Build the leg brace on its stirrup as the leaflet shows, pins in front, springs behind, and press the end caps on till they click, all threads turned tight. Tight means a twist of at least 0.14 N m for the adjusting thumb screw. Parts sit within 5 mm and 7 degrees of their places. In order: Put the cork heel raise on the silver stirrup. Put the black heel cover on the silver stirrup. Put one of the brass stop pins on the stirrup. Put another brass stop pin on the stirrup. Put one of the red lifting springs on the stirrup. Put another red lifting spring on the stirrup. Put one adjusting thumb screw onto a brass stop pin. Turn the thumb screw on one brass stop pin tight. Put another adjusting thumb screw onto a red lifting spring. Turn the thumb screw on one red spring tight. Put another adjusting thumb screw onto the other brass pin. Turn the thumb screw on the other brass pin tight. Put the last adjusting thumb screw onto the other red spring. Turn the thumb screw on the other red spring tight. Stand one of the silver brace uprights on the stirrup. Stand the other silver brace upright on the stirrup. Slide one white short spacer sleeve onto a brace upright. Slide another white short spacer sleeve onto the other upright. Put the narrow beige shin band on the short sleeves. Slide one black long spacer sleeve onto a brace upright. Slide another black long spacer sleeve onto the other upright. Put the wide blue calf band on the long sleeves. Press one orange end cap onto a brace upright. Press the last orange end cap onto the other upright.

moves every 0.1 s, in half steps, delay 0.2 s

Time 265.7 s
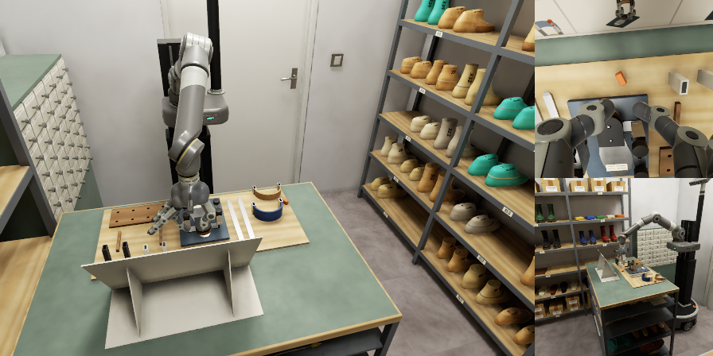C533 R448687457500600500405500469022t500476676i530625656m500521678r470622660e441572543

R505554493499450499500
R501544499499470499500
R500526500499488499500
R500512500500496500500
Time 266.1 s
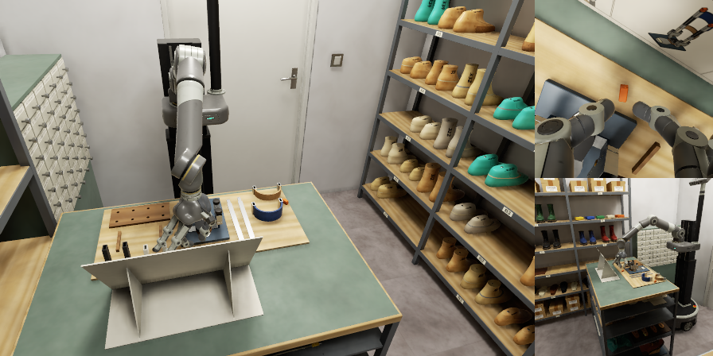C533 R449699455500600500430500428022t500476676i530625656m500521678r470622660e438579538

R500502500
hold
hold
R499510501497504500500
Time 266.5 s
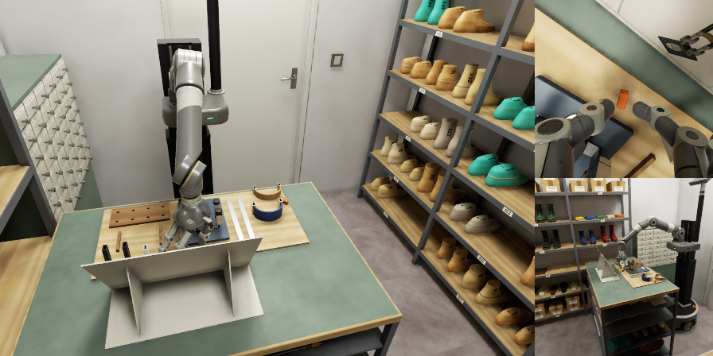C533 R449701455500600500433500426022t500476676i530625656m500521678r470622660e438580538

R499522501
R500526503500502500500
R500524500
R500516500
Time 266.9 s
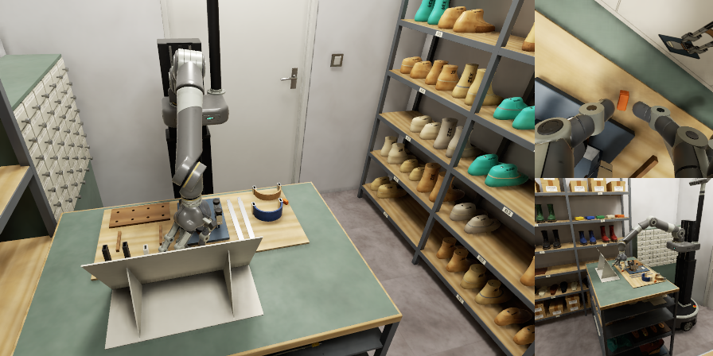C533 R449704455500600499432499427022t500476676i530625656m500521678r470622660e438581537

hold
hold
Rt500505500m500496500r500503497
hold
